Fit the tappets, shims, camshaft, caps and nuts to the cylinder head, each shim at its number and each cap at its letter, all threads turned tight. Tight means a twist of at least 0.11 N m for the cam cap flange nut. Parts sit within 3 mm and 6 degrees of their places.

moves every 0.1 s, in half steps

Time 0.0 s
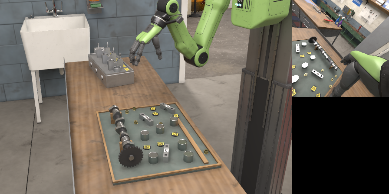C526 R498613572500600500416500445096t515488623i521606624m504606625r487607622e552622612

hold
B500500503
B500500510
B499500521
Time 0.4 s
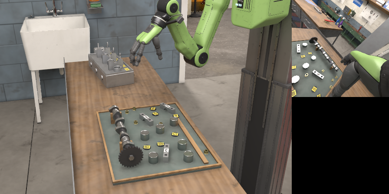C526 R499613571500600500417500444096t515488623i521606624m504606625r487607622e552622612

B499500531
R501500498 B498500541
B498500550
R501500498 B498500558
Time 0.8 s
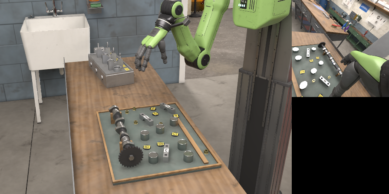C526 R505613556500600500425500434096t515488623i521606624m504606625r487607622e553622604

B498500565
R500500497 B497500571
B497500576
B497500579
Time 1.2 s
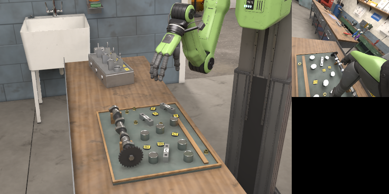C526 R517613536500600500439500421096t515488623i521606624m504606625r487607622e555622592

B497500582
B497500582
B497500582
B497500581
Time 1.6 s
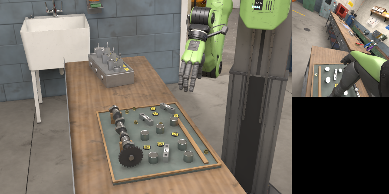C526 R537613514500600500459500409096t515488623i521606624m504606625r487607622e561622577

B497500578
B497500573
B497500567
B498500560
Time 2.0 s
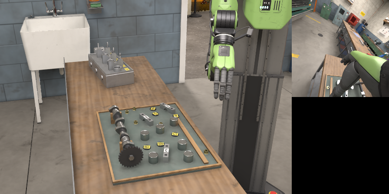C526 R562613498500600500482500402096t515488623i521606624m504606625r487607622e569622566

B498500553
B498500543
B499500534
B499500524
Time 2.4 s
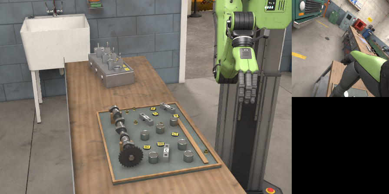C526 R576613493500600500494500400096t515488623i521606624m504606625r487607622e575622560

R499500502 B499500514
hold
hold
hold
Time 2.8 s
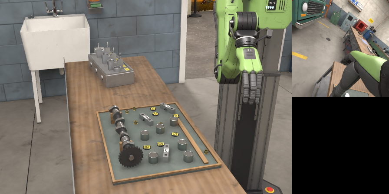C526 R577613492500600500496500400096t515488623i521606624m504606625r487607622e576622559

hold
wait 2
Ri498500500m500487500r500495501
Ri496500500m500461491r500472499
Ri495500500m501443468r501440477
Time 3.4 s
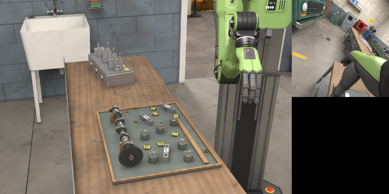C526 R577613492500600500496500400096t515488623i520606624m504599625r487604622e576622560

Rm502452453r502440452
Ri498500500m502475459r504465451
Rr502491466
Rm501499492
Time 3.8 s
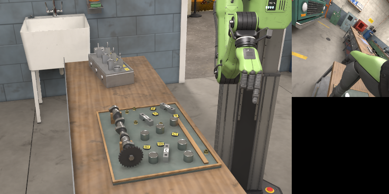C526 R577613492500600500496500400072t515488623i516604624m506544578r490540575e576622560

Rm500500498r500500494
R489508504502504501500t500506501i499494501
R461532511503514505500t500512501i499489501
R433552519505522510500t500512501i500488501
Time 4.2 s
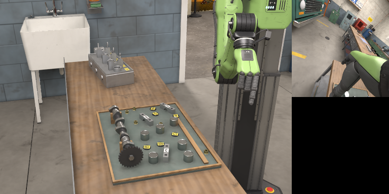C526 R574615493498600501492501400063t515493624i515599625m506543574r490541566e573623562

R421556524506524511500t500513500i500487500
R418552527505524512500t500513500i500487500
R419550530504524514500t500513500i500487500
R419546533504522514500t500504500i500496500
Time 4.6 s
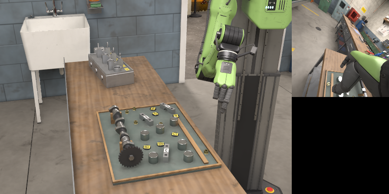C526 R559626498491599506476504403042t515507624i515585625m506543574r490541566e557625575

R419542536501520514500t500513499i501488499m500500498r500500498
R416538536501520514500t500503500i500496500m500500499r501500500
R415534538501518517500t500503500i500497500m500500501
R414530539501516517500t500499501m500500501r500500501
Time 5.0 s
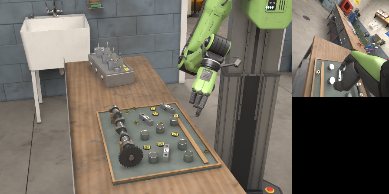C526 R539635507481598510460501408029t515516624i515576625m506543574r490540566e541621588

R415524540500514518500
R414520542497512519500t500501500
R413516543497510519500
R411510542497506519500
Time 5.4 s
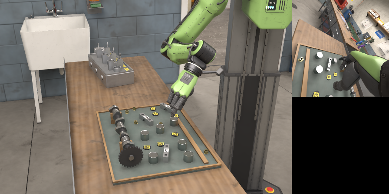C526 R523640515471595511453495412029t515516625i515577625m506543574r490540566e524609602

R411504539497502519500
R413500536497498519500
R421496530498492517500
R428494522500488513500
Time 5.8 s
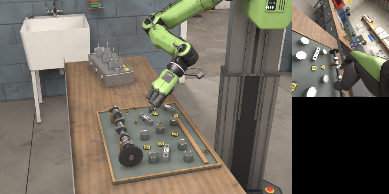C526 R501640523457590508455486412029t515517624i515577625m506543574r490540566e505585609

R447498512502482507500
R469506502504476501500
R491510495510476495500e468368412
R505514497509480492500e484390402
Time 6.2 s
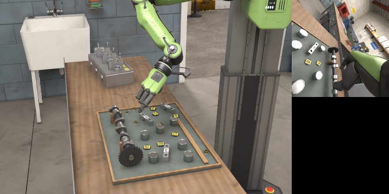C526 R493641524454589504470488406029t515517624i515577625m506543574r490540566e494555597

R513514498508488494500
hold
R503502503501500498500
hold
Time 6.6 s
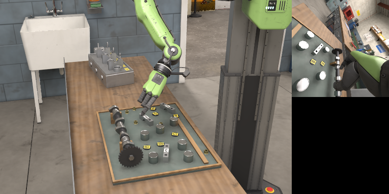C526 R495643524456590504474492404029t515517624i515577625m506543574r490540566e493547588

hold
hold
R500496494500498500500
R498492487499496502500
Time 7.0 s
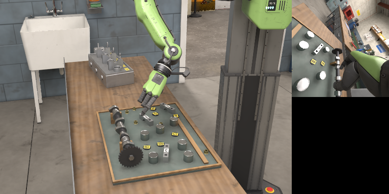C526 R495643524456590504475492404029t515517624i515577625m506543574r490540566e493546587

R497490485499496502500
R499492489
R501498496500498500500
R500500500
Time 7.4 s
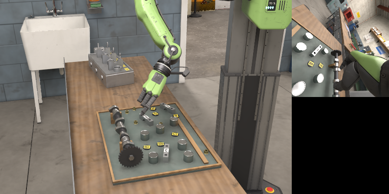C526 R495641521456590503477492403029t515517624i515577625m506543574r490540566e493545586

hold
hold
R501510498e500508497
R501526498e500524497
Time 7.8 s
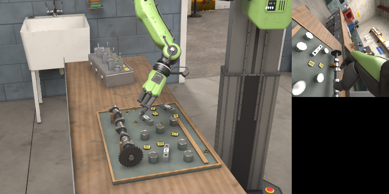C526 R495642521456590503477491403029t515517624i515577625m506543574r490540566e493546587

R500544500e501534493
R500554500e502534483
R500556500e504530474
R501554498e502534483
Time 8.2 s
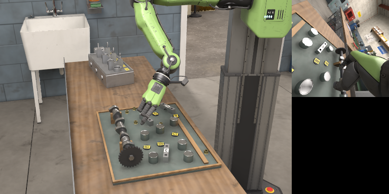C526 R494652522456590504477493403029t515517624i515577625m506543574r490540566e493554584

R504544498e499552510
R503528500e496554529
R502512501e499530520
hold
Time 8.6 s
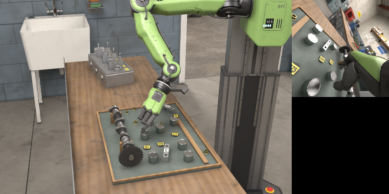C526 R495659521456590503477491403029t515517624i515577625m506543574r490540566e493563586

hold
hold
hold
R497512500502496494500
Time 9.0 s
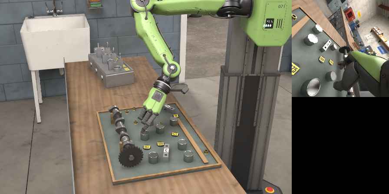C526 R495659521456590503477492403029t515517624i515577625m506543574r490540566e493562586

R498522499505492491500
R498524499506490490500
R501522498506490490500
R500520500507488492500
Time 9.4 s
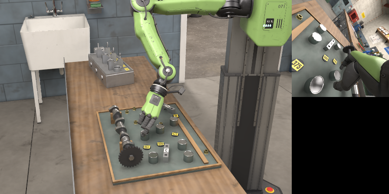C526 R495663521462592504483497402029t515517624i515577625m506543574r490540566e493561584

R500516500505486494500
hold
hold
R500500500500500500500
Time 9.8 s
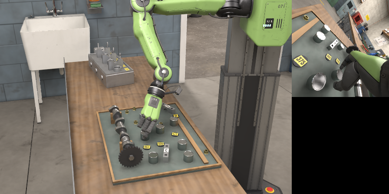C526 R495665521464593504489500401029t515517624i515577625m506543574r490540566e493562585

Rt500508500i500492500
Rt500512500i500489500
Rt500512500i500489500
Rt500504499i500497499
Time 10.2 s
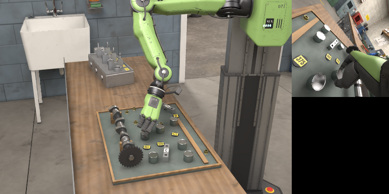C526 R495665521464593504489500401017t515525625i515569626m506543574r490540566e493562585

Rt500507498i501492498m500500497r500500498
R501500498t501513496i502486496r500500497
Rt501515496i502485496m500500497
Rt501516496i502484496m500500497r500500497
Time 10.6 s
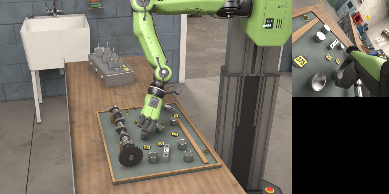C526 R495665521465593504489500401015t515526624i515568625m506543572r490541564e493562584

Rm500500497r500500497
Rm500500497
Rm500500497r500500497
hold
Rt502516496m500500497r500501497
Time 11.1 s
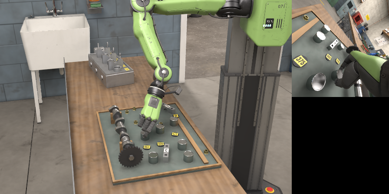C526 R495665521465593504489500401015t515526624i515568625m506544567r490541559e493562584

hold
R501500498m500500497r500501498
hold
R501500498501500498500
Rm500501499r500501499
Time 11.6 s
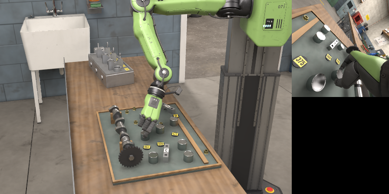C526 R495665521465594504489500401015t515526624i515568625m506544564r490542557e493561583

hold
R502498501
R500490503e499494507
R500478500e499482507
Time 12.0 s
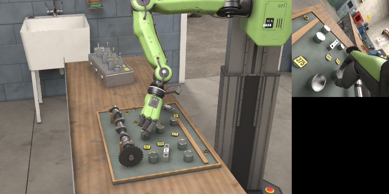C526 R495665521465594504489500401016t515526624i515568625m506545563r490543556e493560583

R500464500e500468503
R500452500e500460503
R502442501e499456507
R502442501500500500500e499458507
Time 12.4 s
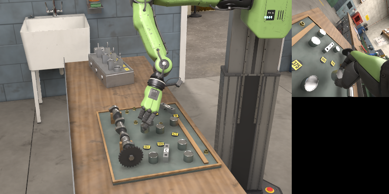C526 R495656521464593504489500401016t515526624i515568625m506545563r490543556e493552584

R499444502e499456504
R497446503e499456502
R499448502e500456500
R500448503e500454500
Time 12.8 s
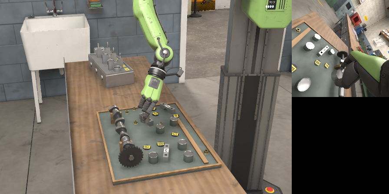C526 R495645520464593503489499401016t515526624i515568625m506545563r490543556e493542584

R499450504e501454498
R499450504e500454500
R499448502e500454500
R499448502e500454500
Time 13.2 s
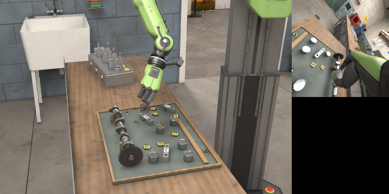C526 R495635521464593503489499401016t515526624i515568625m506545563r490543556e493532584

R499448502e500454500
R500452503e500454497
R500462503e500452494
R500476503e501468496
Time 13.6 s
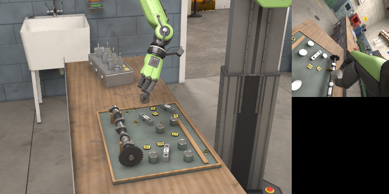C526 R495626521464593504489500401016t515526624i515568625m506545563r490543556e493522584

hold
hold
hold
B499500497
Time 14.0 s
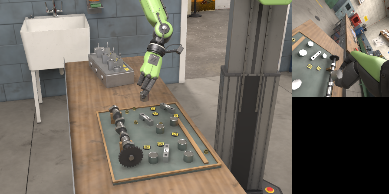C526 R495625521465594504489500401016t515526624i515568625m506545563r490543556e493521584

B498500488
B495500475
R499498504 B493500461
B491500451
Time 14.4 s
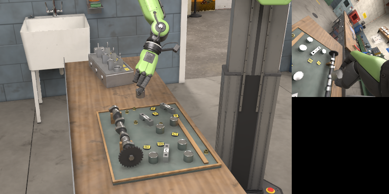C526 R491625528465593506484500401016t515526624i515568625m506545563r490543556e492521594

B489501442
B488501434
R502498501 B487501428
B486501424
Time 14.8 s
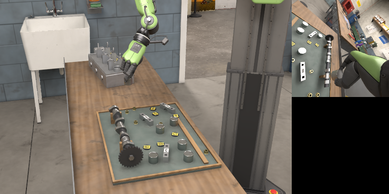C526 R479625558467594512467500406016t515526624i515568625m506545563r490543556e492521624

R502500501 B485501422
B485501421
B485501422
B486501425
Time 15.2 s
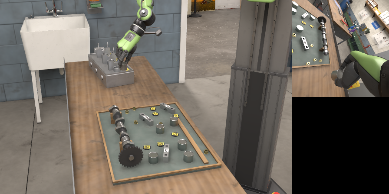C526 R472625604471594520444500417016t515526624i515568625m506545563r490543556e500521660

B487501430
B489501438
B490501446
B492501456
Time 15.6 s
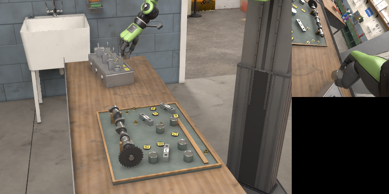C526 R474625637475594525429500429016t515526624i515568625m506545563r490543556e513521687

R498498496 B494500467
B496500479
R500500494 B498500490
R500500494
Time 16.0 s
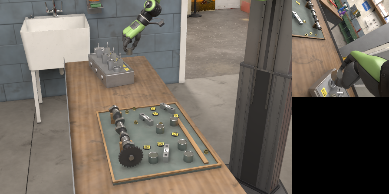C526 R476625649477594527424500435016t515526624i515568625m506545563r490543556e518521696

hold
hold
hold
hold
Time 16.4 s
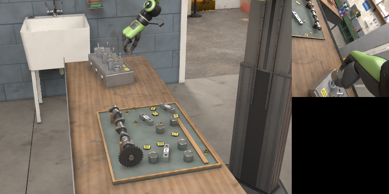C526 R476625648477594527424500435016t515526624i515568625m506545563r490543556e518520695

R499500502
R485502508500502500500
R462504523500504500500
R442506537500506500500
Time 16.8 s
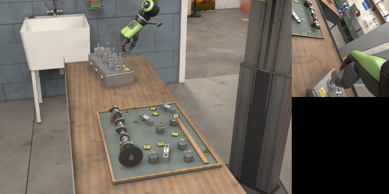C526 R473625650477594527424500436016t515526624i515568625m506545563r490543556e517520694

R434504546500506500500
R441500544500506500500
R458496530
R481496513499502502500
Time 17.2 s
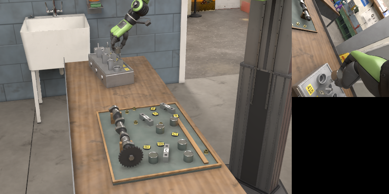C526 R461626659479594528421500439016t515526624i515568625m506545563r490543556e516519693

hold
hold
hold
hold
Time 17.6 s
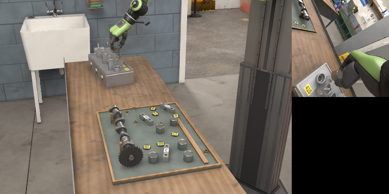C526 R460626659478594527421500439016t515526624i515568625m506545563r490543556e517519693

R500508500e498504496
R500522500e497520495
R501538498e497534495
R500550497500500500500e494540489
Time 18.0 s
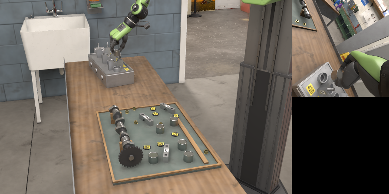C526 R460630659479594528421500439016t515526624i515568625m506545563r490543556e516523693

R498558499e490540484
R498556499e492540488
R498552499e498544499
R500540497e506550511
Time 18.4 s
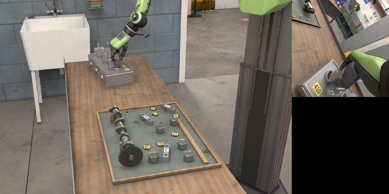C526 R460642659480594528421501439016t515526624i515568625m506545563r490543556e515533691

R498524499e508536512
hold
hold
hold
